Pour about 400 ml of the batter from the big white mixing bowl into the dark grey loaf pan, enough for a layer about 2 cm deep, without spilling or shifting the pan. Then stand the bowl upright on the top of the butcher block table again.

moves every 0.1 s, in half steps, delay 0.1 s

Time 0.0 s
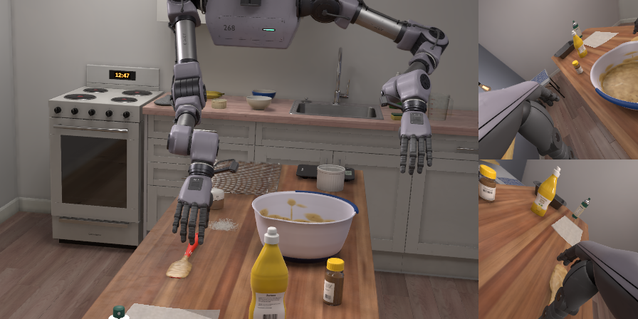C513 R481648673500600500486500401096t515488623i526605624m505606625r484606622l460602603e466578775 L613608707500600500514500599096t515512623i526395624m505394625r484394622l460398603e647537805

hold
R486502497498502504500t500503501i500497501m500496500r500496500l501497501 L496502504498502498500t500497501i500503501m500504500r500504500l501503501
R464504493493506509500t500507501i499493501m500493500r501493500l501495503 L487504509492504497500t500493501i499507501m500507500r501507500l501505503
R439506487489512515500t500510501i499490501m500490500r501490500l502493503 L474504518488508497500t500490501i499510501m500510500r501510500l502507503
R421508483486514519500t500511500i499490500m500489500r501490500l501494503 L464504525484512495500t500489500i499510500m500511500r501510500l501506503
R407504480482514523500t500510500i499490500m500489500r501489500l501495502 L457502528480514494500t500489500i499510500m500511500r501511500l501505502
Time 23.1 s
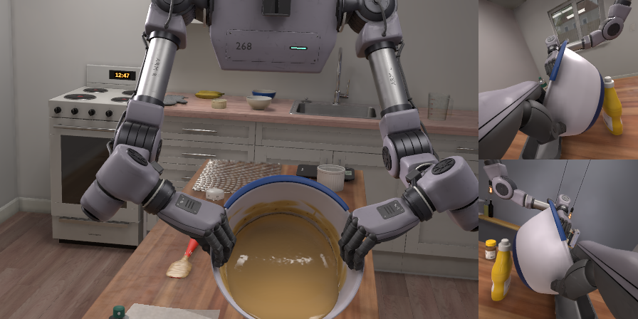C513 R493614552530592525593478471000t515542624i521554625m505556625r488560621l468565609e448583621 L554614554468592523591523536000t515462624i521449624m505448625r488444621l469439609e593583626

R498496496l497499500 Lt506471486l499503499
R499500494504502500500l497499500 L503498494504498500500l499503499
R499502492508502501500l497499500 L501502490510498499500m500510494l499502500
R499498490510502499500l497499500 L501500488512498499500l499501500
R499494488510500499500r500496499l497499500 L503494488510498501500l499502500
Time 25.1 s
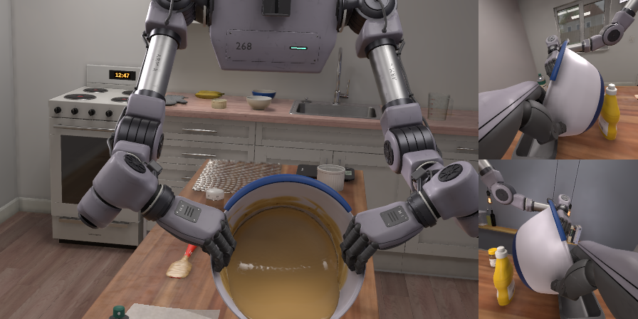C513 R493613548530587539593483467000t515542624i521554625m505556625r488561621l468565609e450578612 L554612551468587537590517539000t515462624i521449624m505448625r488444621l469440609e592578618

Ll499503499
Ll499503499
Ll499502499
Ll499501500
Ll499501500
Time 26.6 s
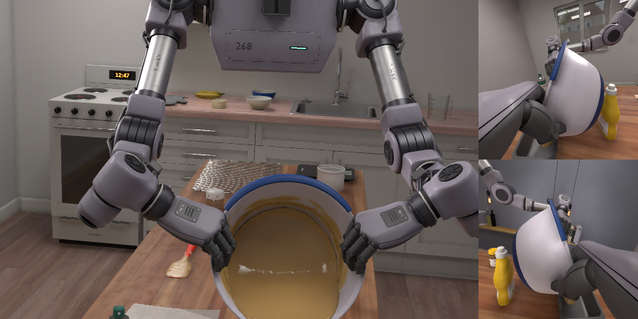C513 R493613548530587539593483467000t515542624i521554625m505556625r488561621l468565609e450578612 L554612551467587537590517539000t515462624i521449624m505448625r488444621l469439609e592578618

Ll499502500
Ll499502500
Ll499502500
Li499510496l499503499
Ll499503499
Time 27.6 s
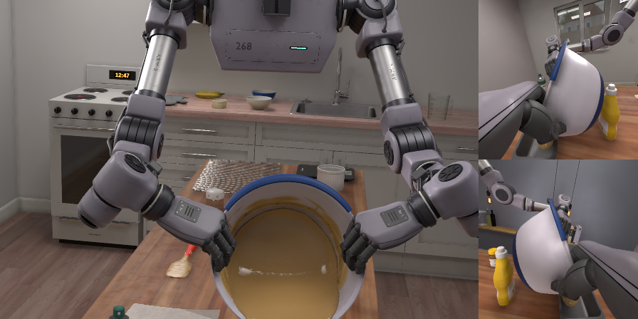C513 R493613548530587539593483467000t515542624i521554625m505556625r488561621l468565609e450578612 L554612551467587537590517539000t515462624i521449624m505448625r488444621l469439609e592578618

Rt506527487i499482491 Ll499502500
Ll499503499
Ll499503499
Ll499503499
Ll499502500
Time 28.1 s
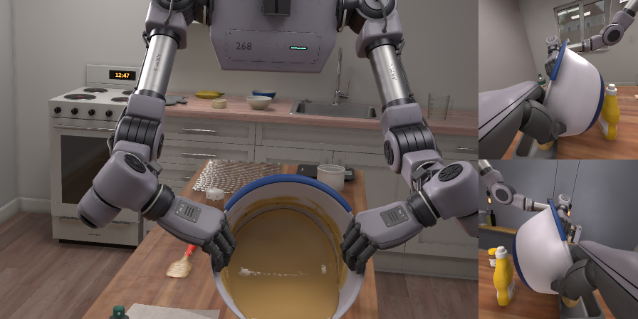C513 R493613548530587539593483467000t515542624i521554625m505556625r488561621l468565609e450578612 L554612551467587537590517539000t515462624i521449624m505448625r488444621l469440609e592578618

Ll499502500
Ll499502500
Ll499503499
Ll499503499
Ll499502499
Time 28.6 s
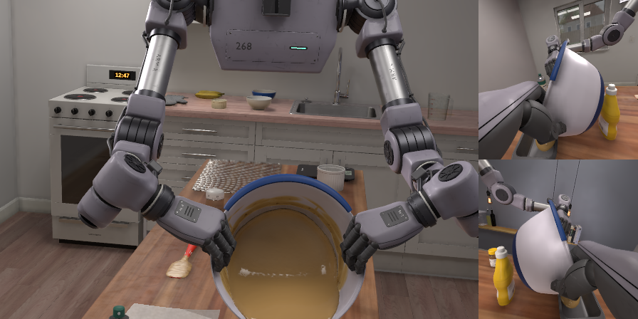C513 R493613548530587539593483467000t515542624i521554625m505556625r488561621l468565609e450578612 L554612551467587537590517539000t515462624i521449624m505448625r488444621l469440609e592578618

Ll499501500
Ll499501500
R498494498 Ll499501500
R498492496504502500500 L503494494504498498500l499502500
R499492494506502501500 L503492492l499502500
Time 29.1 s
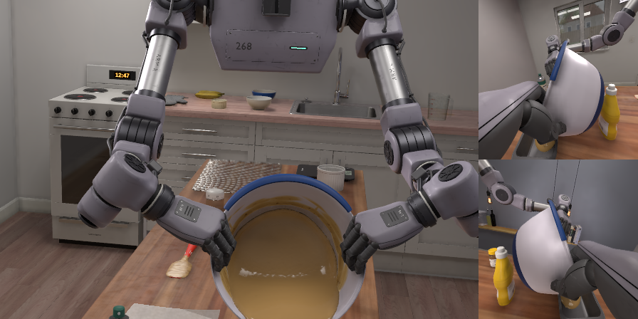C513 R493612548530587539593483467000t515542624i521554625m505556625r488561621l468565609e450578612 L554612551468587537590517539000t515462624i521449624m505448625r488444621l469439609e592578618

R499492492504500500500 L503492492504498500500l499502500
R499492492504500500500 L503492494506498501500l499503499
R499492492506500501500 L501492492506498501500l499503499
R499492494 L501492492504498498500l499502500
Ll499501500
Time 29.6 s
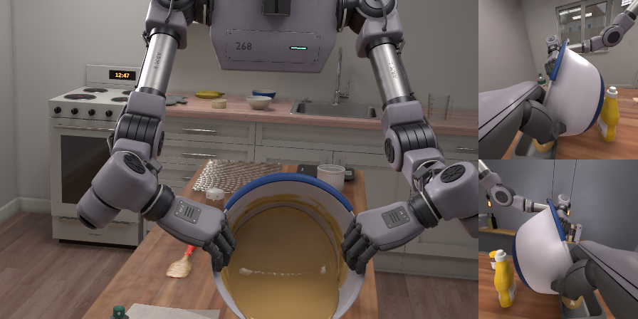C513 R493611547529585543593485466000t515542624i521554625m505556625r488561621l468565609e450576610 L554611550467585541590515540000t515462624i521449624m505448625r488444621l469440608e592576615

L502494498502498500500l499502500
Ll499503499
Ll499503499
L502496496l499502500
Ll499501500
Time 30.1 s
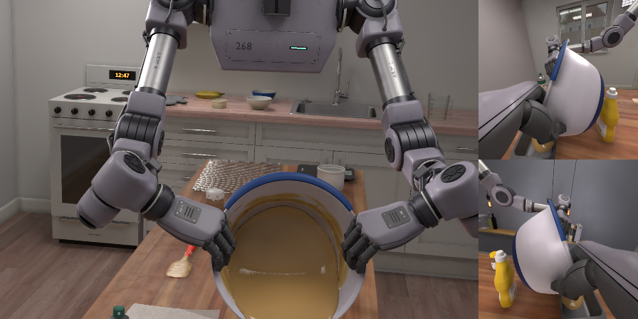C513 R493611547529585544593485466000t515542624i521554625m505556625r488561621l468565609e450576609 L554611550467585542590515540000t515462624i521449624m505448625r488444621l469440608e592576615

Ll499502500
Ll499503499
Ll499503499
Ll499502500
Ll499501500
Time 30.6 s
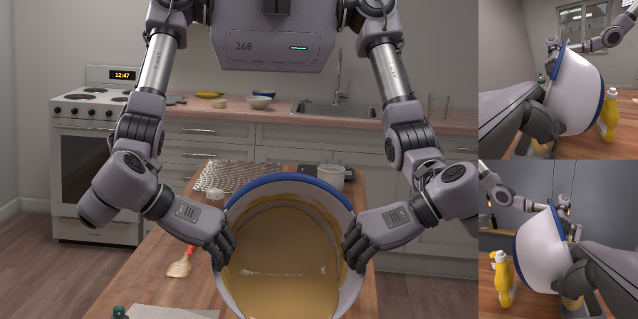C513 R493611547529585544593485466000t515542624i521554625m505556625r488561621l468565609e450576609 L554611550467585542590515540000t515462624i521449624m505448625r488444621l469440608e592576614

Ll499502500
Ll499503499
Ll499502500
Ll499502500
Li499509496l499502500
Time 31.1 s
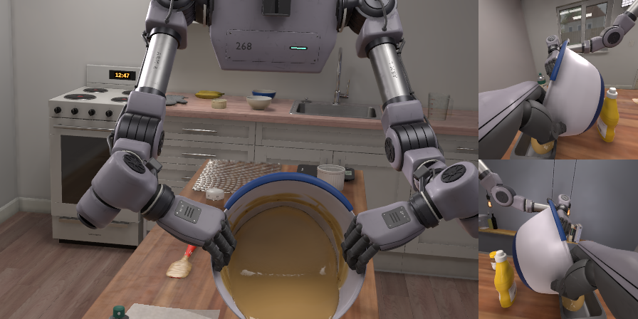C513 R493611547529585544593485466000t515542624i521554625m505556625r488561621l468565609e450576609 L554611550467585542590515540000t515462624i521449624m505448625r488444621l469439609e592576614

Ll499503499
Ll499503499
Ll499503499
Ll499502500
Ll499501500
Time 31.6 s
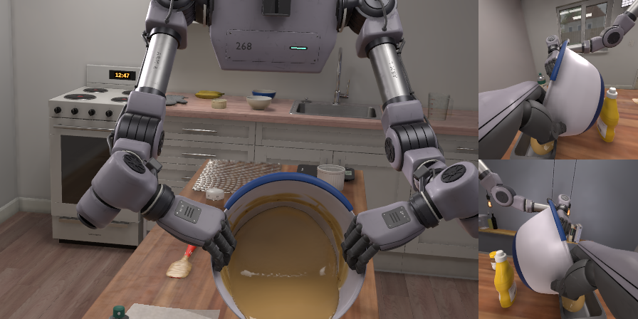C513 R493611547529585543593485466000t515542624i521554625m505556625r488561621l468565609e450576609 L554611550467585542590515540000t515462624i521449624m505448625r488444621l469439609e592576614

Ll499502500
Rt507527487m500490495r500497499 Ll499502500
Ll499502500
Ll499503499
Ll499503499
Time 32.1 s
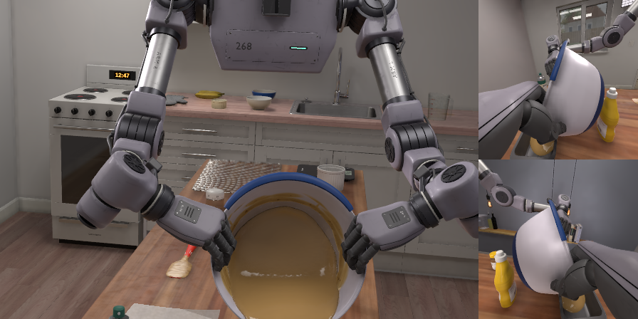C513 R493611547529585544593485466000t516542624i521554625m505556625r488561621l468565609e450576609 L554611550467585542590515540000t515462624i521449624m505448625r488444621l469439609e592576614

Ll499503499
Ll499502500
R498494496502500500500 L502496496l499501500
R499494494504502500500 L501494494504498498500l499502500
R499492492504502500500 L501492492l499502500
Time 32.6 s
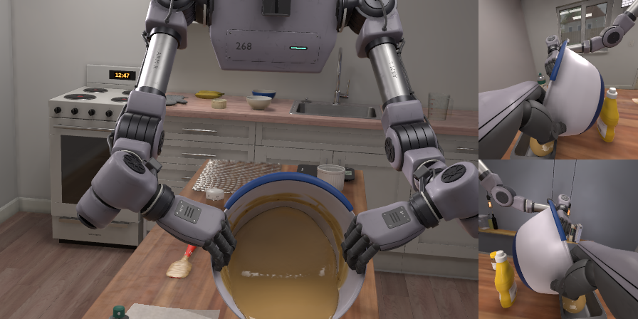C513 R493611547529585544593485466000t516542624i521554625m505556625r488561621l468565609e450576609 L554611550467585542590515540000t515462624i521449624m505448625r488444621l469439609e592576614

R499494492504500500500 L503492490504498500500r500507497l499502500
R499492492506500501500 L503494492506498501500l499503499
R499492492 L503492492506498499500l499503499
R499494494504502500500 L501492492504498498500
Lm500512493l499502500
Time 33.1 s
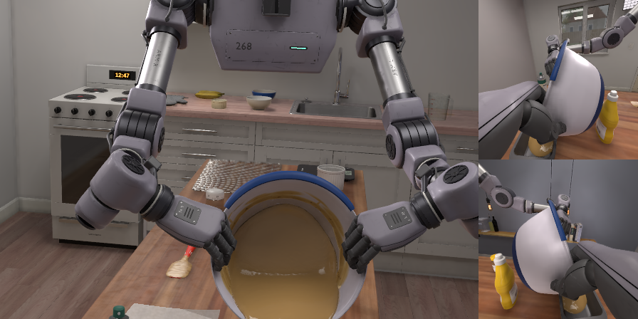C513 R493610545529583547593487466000t516542624i521554625m505556625r488561621l468565609e451574606 L554610548467583545590513541000t515462624i521449624m505448625r488444621l469439609e591574612

L502498498l499502500
R498496498500500500500
Ll499503499
Ll499503499
Ll499502500
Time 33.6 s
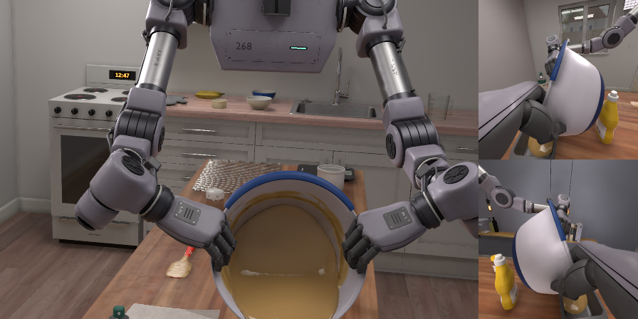C513 R493610545529583548593487466000t516542624i521554625m505556625r488561621l468565609e451573606 L554610548467583546590513541000t515462624i521449624m505448625r488444621l469439609e591573611

Ll499501500
Ll499502500
Ll499503499
Ll499503499
Ll499502500
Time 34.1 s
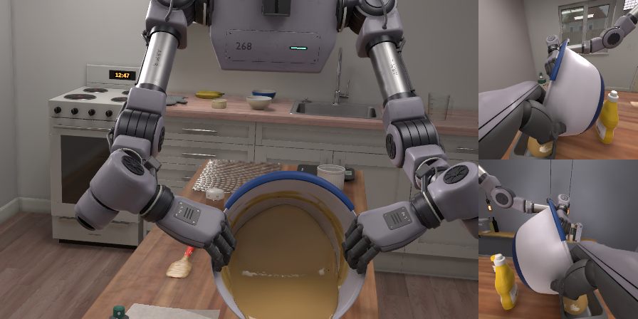C513 R493610545529583548593487466000t516542624i521554625m505556625r488561621l468565609e451573606 L554610548467583546590513541000t515462624i521449624m505448625r488444621l469439609e591573611

Ll499501500
hold
Lt507471487l499503499
Ll499502500
Rt505526487i498481491r500498500
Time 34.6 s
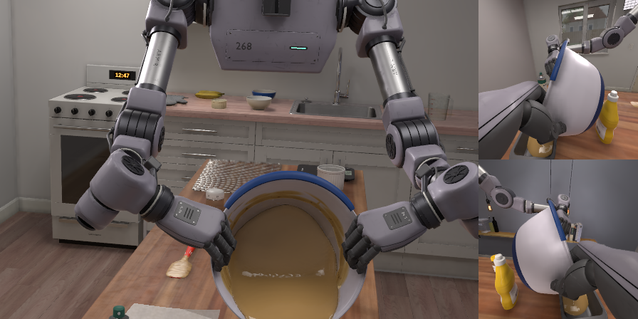C513 R493610545529583548593487466000t516542624i521554625m505556625r488561621l468565609e451573606 L554610548467583546590513541000t515462624i521449624m505448625r488444621l469439609e591573611

hold
Lt506471486l499503499
Rt506526487m500491495r500496499
hold
Ll499502500
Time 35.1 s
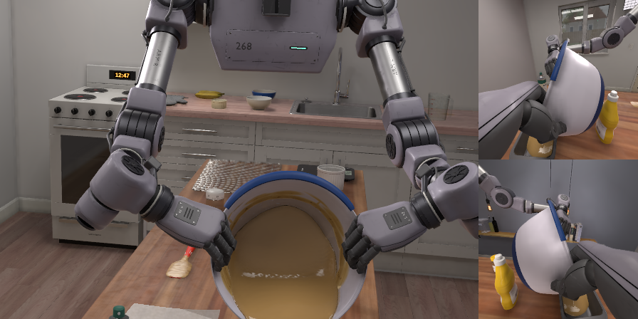C513 R493610545529583548593487465000t515542624i521554625m505556625r488561622l468565609e451573606 L554610548467583546590513541000t515462624i521449624m505448625r488444621l469440608e591573611

hold
hold
hold
hold
hold
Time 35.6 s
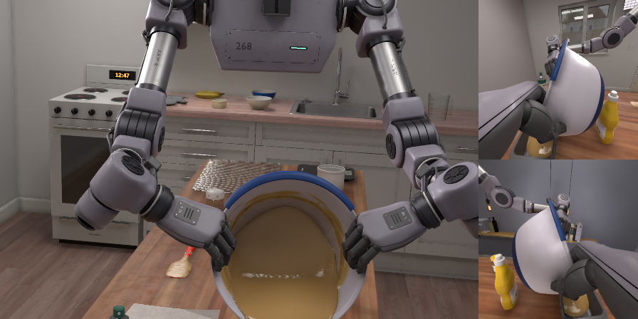C513 R493610545529583548593487465000t515542624i521553625m505556625r488561622l468565609e451573606 L554610548467583546590513541000t515462624i521449624m505448625r488444621l469439609e591573611

hold
hold
hold
hold
hold
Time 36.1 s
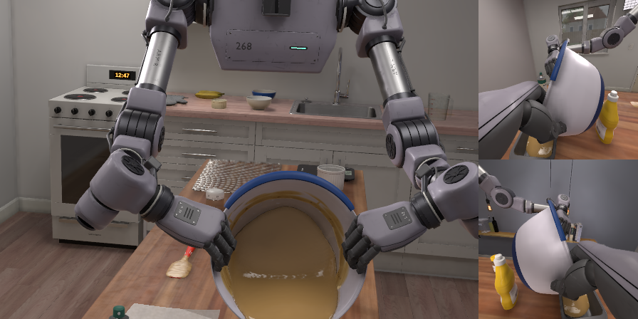C513 R493610545529583548593487465000t515542624i521553625m505556625r488561622l468565609e451573606 L554610548467583546590513541000t515462624i521449624m505448625r488444621l469439609e591573611

hold
hold
hold
hold
hold
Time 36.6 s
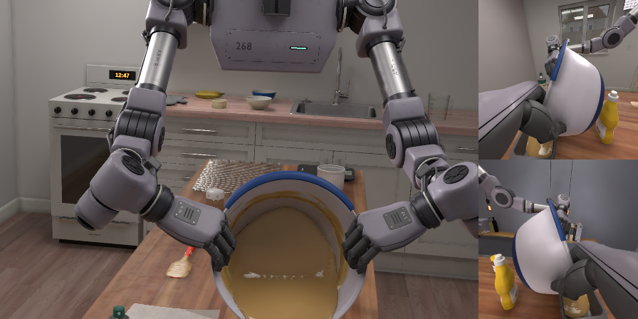C513 R493610545529583548593487465000t515542624i521553625m505556625r488561622l468565609e451573606 L554610548467583546590513541000t515462624i521449624m505448625r488444621l469439609e591573611

hold
hold
hold
hold
hold
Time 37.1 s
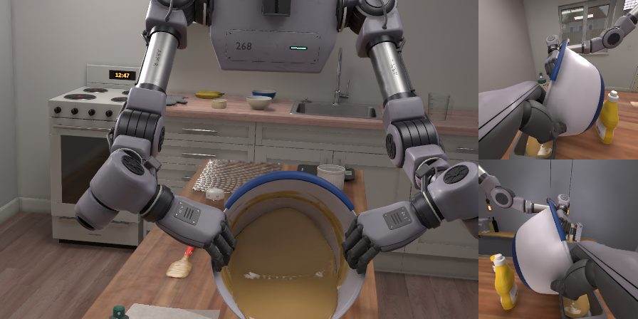C513 R493610545529583548593487465000t515542624i521553625m505556625r488561622l468565609e451573606 L554610548467583546590513541000t515462624i521449624m505448625r488444621l469439609e591573611

hold
hold
hold
hold
hold
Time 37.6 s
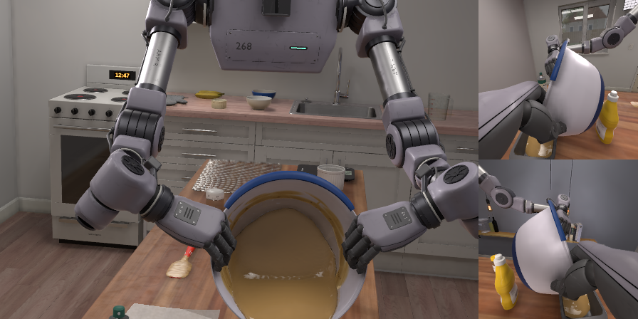C513 R493610545529583548593487465000t515542624i521553625m505556625r488561622l468565609e451573606 L554610548467583546590513541000t515462624i521449624m505448625r488444621l469439609e591573611

hold
hold
hold
hold
hold
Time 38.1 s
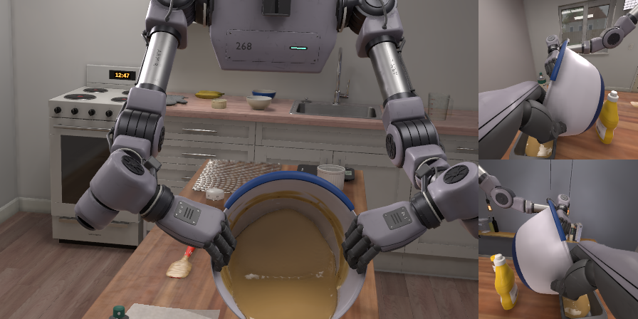C513 R493610545529583548593487465000t515542624i521553625m505556625r488561622l468565609e451573606 L554610548467583546590513541000t515462624i521449624m505448625r488444621l469439609e591573611

hold
R498498500498500500500 L502498500500498500500
R497500506494500499500 L502502504494498499500
R499506512490500499500 L503506510490498499500
R499510516486502501500 L503510514486498499500
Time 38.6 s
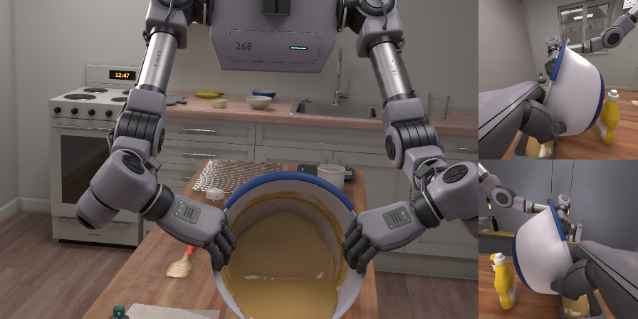C513 R493610546529584545593486466000t515542624i521554625m505556625r488560622l468565609e450574607 L554610549467584543590514540000t515462624i521449624m505448625r488444621l469439609e591574612

R497510516484502501500 L503510516484498499500
R497512516482500498500 L501510516482498498500
R497510514480500498500 L501510514482498498500
R497502514482500498500 L501502512482498498500
R497492512482500498500 L501492510482498500500
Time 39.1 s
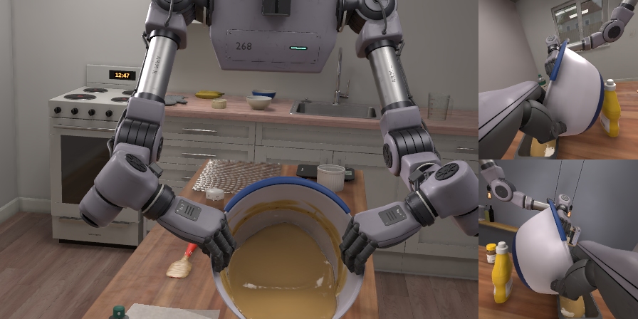C513 R493614550530590531593480469000t515542624i521554625m505556625r488561622l468565609e449580616 L554614553468590530590520538000t515462624i521449624m505448625r488444621l469439609e593580622

R497482510482500498500 L501482510482498500500
R497476510484502499500 L503476508484498499500
R497474508486502501500 L501474506486498499500
R497476508488500501500 L501476506488498499500
R497478506490500499500 L501478506490498499500
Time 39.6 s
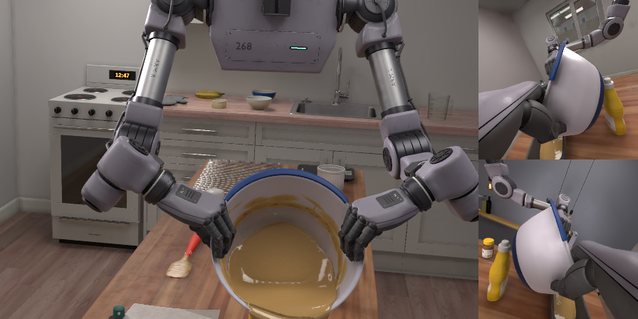C513 R493610553530594518593476472000t515542624i521554625m505556625r488561622l468565609e447584624 L554610555469594516591525534000t515461624i521449624m505448625r488443622l469439609e594584629

R498480504490500499500 L502480504490498501500
R498484504490500499500 L502482502492498501500
R498484504492500499500 L502484502492498499500
R498486504494500499500 L502488502494498499500
R498490502494500499500 L502490502494498499500
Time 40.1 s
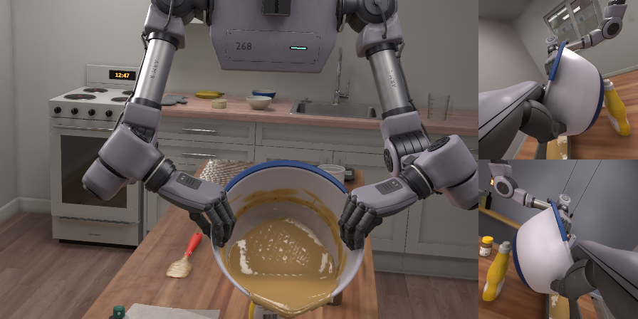C513 R493606554530595511593473474000t516542624i521554625m505556625r488560622l468565609e445585627 L554606556469595509591527532000t515461624i521449624m505448625r488443622l469439609e596585632

hold
L502494498
hold
hold
hold
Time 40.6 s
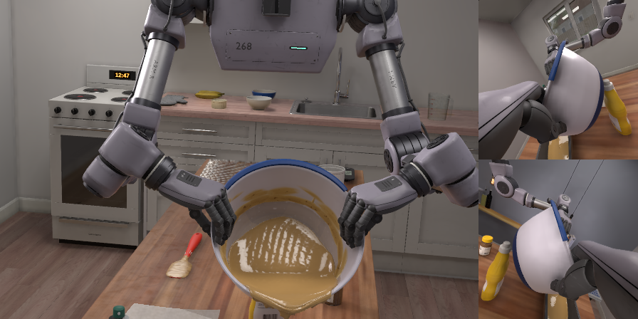C513 R493606554530595509593473475000t516542624i521554625m505556625r488560622l468565609e445586628 L554606557469595507591528532000t515461624i521449624m505448625r488443622l469439609e596585633

hold
hold
Lt505471486l500503499
Rt505525488i498481490m500492496r500496499
hold
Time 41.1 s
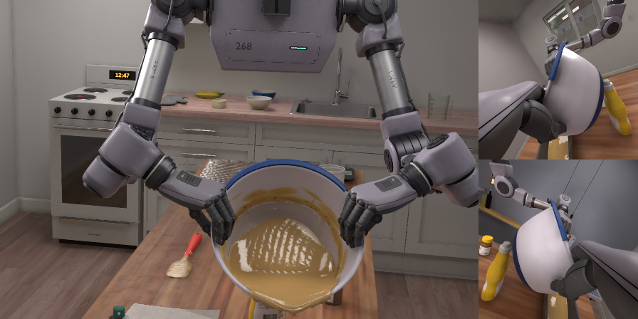C513 R493606554530595509593473475000t516542624i521554625m505556625r488560622l468565609e445586628 L554606557469595507591528532000t515461624i521449624m505448625r488444622l469440609e596585633

hold
hold
hold
hold
hold
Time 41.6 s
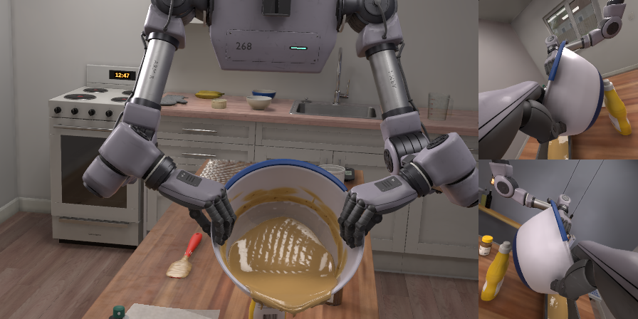C513 R493606554530595509593472475000t515542624i521554625m505556625r488560622l468565609e445586628 L554606557469595507591527532000t515461624i521449624m505448625r488444622l469440609e596585633

hold
hold
hold
hold
R498488502496502500500 L502488500494498499500
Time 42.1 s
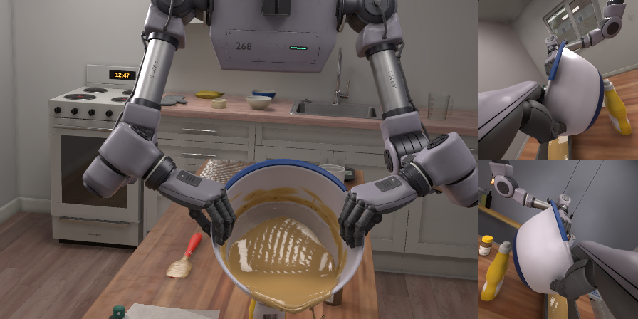C513 R493606554530595509593472475000t515542624i521554625m505556625r488560622l468565609e445586628 L554606557469595507591527532000t515461624i521449624m505448625r488444622l469440609e596585633

R499482506490502499500 L502480504490498501500
R499478510486500499500r500495498 L501478508486498501500
R497476512484500499500 L501478510484498501500
R497476512484500499500 L501478510484498499500
R499480510484500499500 L501478508484498499500
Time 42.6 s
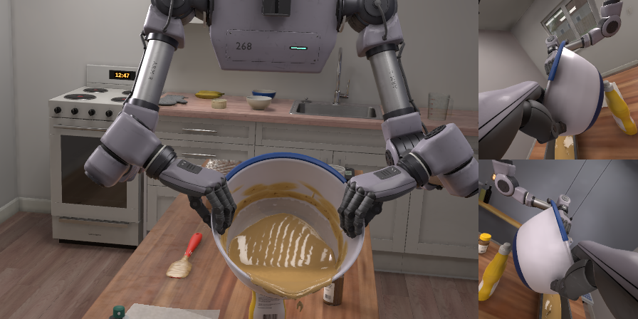C513 R492601556531595499593470478000t515542624i521553625m505556625r488560622l468565609e443587631 L554602558469595497591531528000t515461624i521449624m505448625r488443622l469440609e598586637

R499482508486500499500 L501480506486498501500
R497484506488500499500 L501484506488498501500
R498486504488502499500 L502486504488498501500
R497488506490502499500 L502486504488498501500
R497488506490500499500 L502486504490498501500
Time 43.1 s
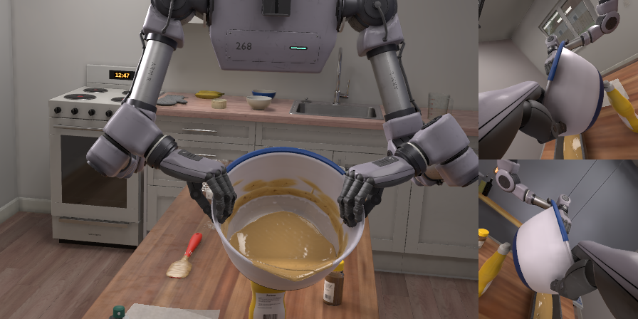C513 R493598558531594488593467481000t516542624i521553625m505556625r488560622l468565609e441588636 L554598560469594486591533525000t515461624i521449624m505448625r488443622l469440609e600587642

R498488504490500499500 L502488504490498499500
R498488502490500499500 L502488502490498499500
R498490502490500499500 L502490502492498501500
R498490502492500499500 L502490500492498501500
R500492504492500499500 L502492502492498499500
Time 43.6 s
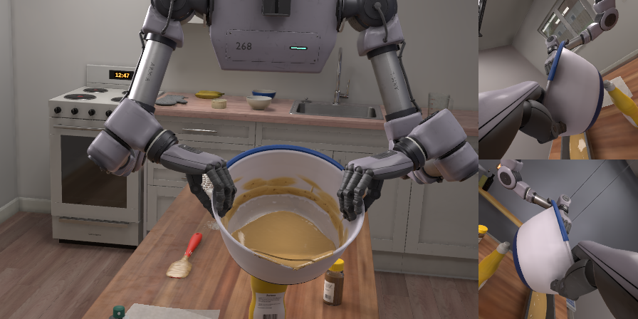C513 R492596558532593481593465484000t516542624i521553625m505556625r488560622l468565609e439588639 L554596561469593479591535522000t515461624i521449624m505448625r488443622l469440609e601588645

R498492502492502499500 L502492502492498499500
R498492502492502497500 L500490500492498501500t504471486l500501500
R498492502492500497500 L500490500492498501500
R498492502494500499500 L502492500494498501500
R500492500494500499500 L502494500494498501500
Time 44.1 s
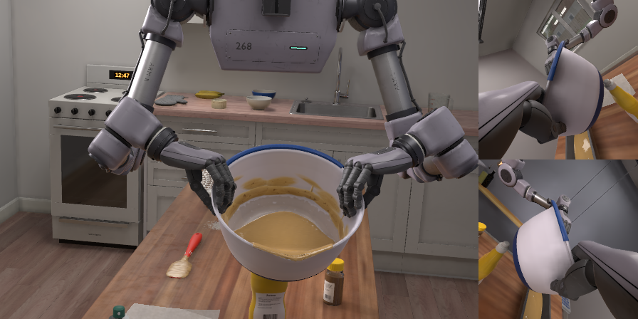C513 R492595559532591476592464486000t516542624i521553625m505555625r488560622l468565609e438588641 L553595562470592474591536520000t515461624i521449624m505448625r488443622l469439609e602588647

R500492500494500499500 L502494500494498501500
R498494500
L500494500498498500500
hold
hold
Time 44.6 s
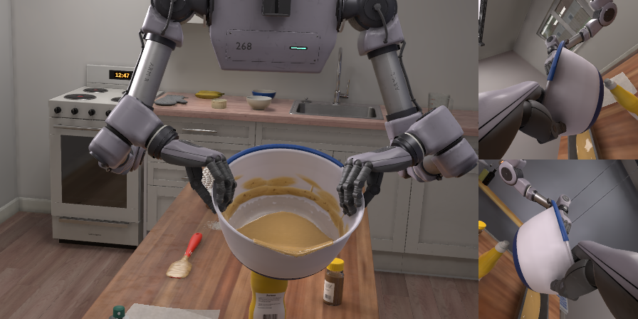C513 R492594559532591474592464487000t516541624i521553625m505555625r488560622l468565609e438588642 L553594562470591471591536519000t515461624i521449624m505448625r488443622l469439609e602588649

hold
hold
hold
hold
hold
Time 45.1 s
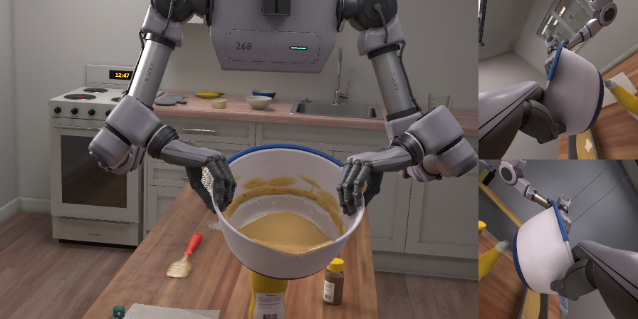C513 R492594559532591474592464487000t516541624i521553625m505555625r488560622l468565609e438588642 L553594562470591471591536519000t515461624i521449624m505448625r488443622l469439609e602588649

hold
hold
R500490502492502499500 L502490500492498501500
R500484504484502499500 L502484502486498501500
R499476506480500498500 L502476504480498500500
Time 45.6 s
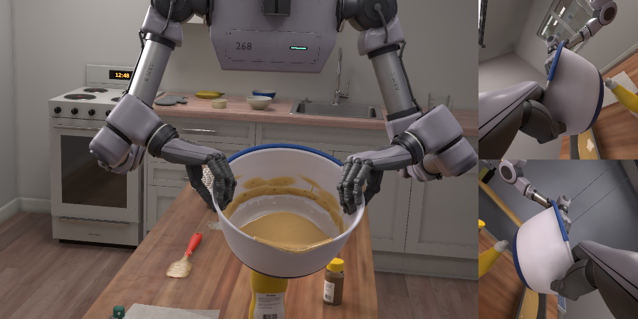C513 R493593559532590470592463488000t516541624i521553625m505555625r488560622l468565609e437589643 L554593562470590468591537518000t515461624i521449624m505448625r488443622l469439609e603588649

R498468502476500498500 L500468502476500500500
R498462502474500498500 L500462502474500500500
R498460502472500498500t504526488m500493497r500496498 L500460500474498500500
R500464500474500498500 L502464498474498502500
R500474498476500498500 L502472496474498502500
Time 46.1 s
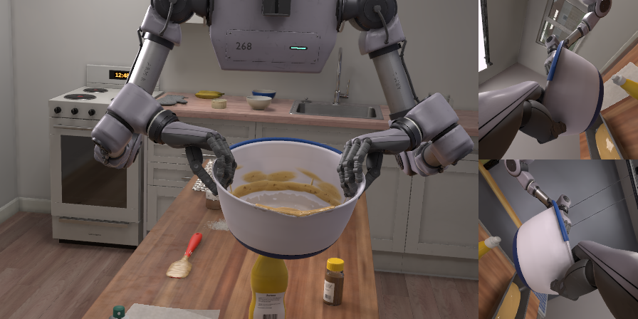C513 R492585560533581452592461497000t516541624i521553625m505555625r488560622l468565609e434588647 L553585562471582450592539510000t515461624i521449624m505448625r488443622l469440609e606588654

R498486496478500498500 L500486496478498500500
R498498496480500498500 L500498496482498500500
R498504498484500499500 L500504496486500501500
R500506498488500499500 L502504498490500501500
L500502498
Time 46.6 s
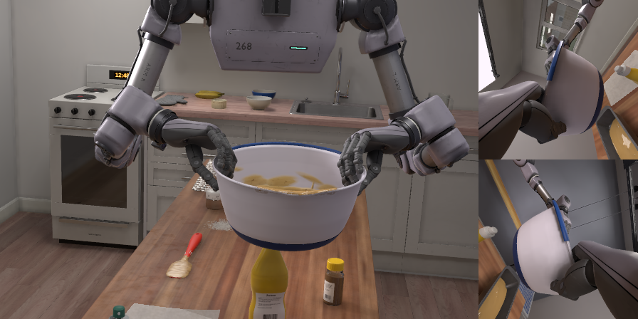C513 R492583558534573440592460503000t516541624i521553625m505555625r488560622l468565609e433589652 L554583561471573438592539503000t515461624i521449624m505448625r488443622l469440609e607588658

L500498498496498502500
L500496498
hold
hold
hold
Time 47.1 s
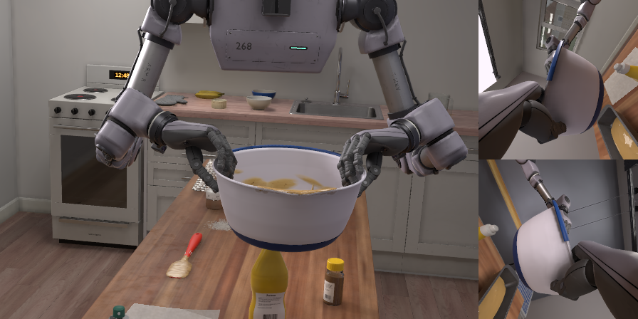C513 R493584558534572439592460504000t516541624i521553624m505555625r488560622l468565609e433589652 L554584561471572437592540503000t515461624i521449624m505448625r488443622l469440609e606588659

hold
B497500500
Rt503526488r500497499 B490500500
B480500500
B469499500
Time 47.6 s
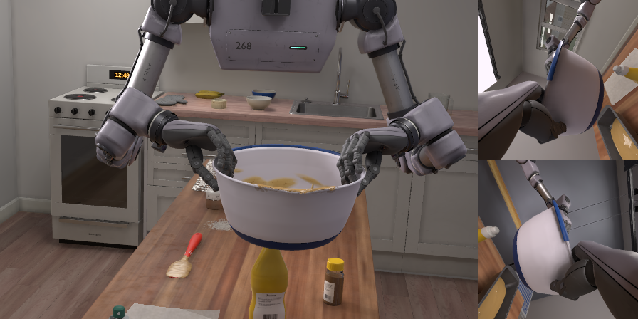C513 R492584561534572439592460504000t515541624i521553624m505555625r488560622l468565609e433589654 L553584563471572436592540503000t515461624i521449624m505448625r488443622l469440609e606588661

B459499500
B451499500
B445499500
B438498500
B435498500
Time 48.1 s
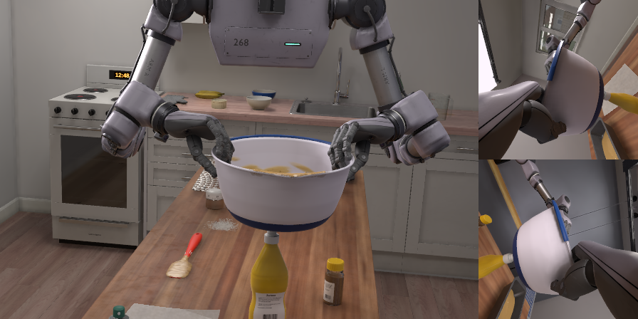C513 R491584586534572439592460504000t515541624i521553624m505555625r488560622l468565609e432589677 L552584588471572437592540503000t515461624i521449624m505448625r488443622l469440609e605588684

B432498500
B432498500
B435498500
B438499499
B442499499
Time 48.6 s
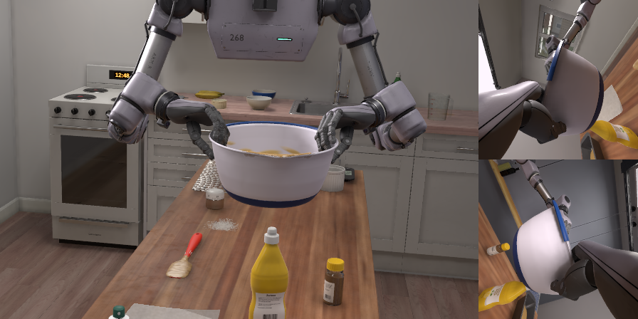C513 R489584622533572439592460504000t515541624i521553624m505555625r488560622l468565609e430589713 L550584624471572437592540503000t515461624i521449624m505448625r488443622l469440609e602588720

B448499500
B457499500
B465499500
B475499500
B486500500
